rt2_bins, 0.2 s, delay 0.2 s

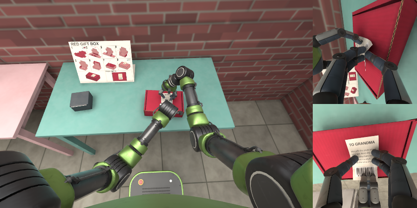R 617 -96 104, 0 2 -100, -9 -100 -2, 30, tips 0 -24 146, 12 23 147, -12 23 147. L 558 -94 110, 81 -13 -58, -57 10 -82, 0, tips 0 7 145, 12 -5 145, -12 -5 146. Base. Camera 100 -3 906, 50 -2 -86, -4 -100 0

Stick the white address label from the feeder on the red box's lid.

0 128 128 125 128 128 128 195 128 128 128 128 128 128 128 128 128 128 128 129 128 128 128 255 128 132 129 128 124 129 128 125 130 128 128 128
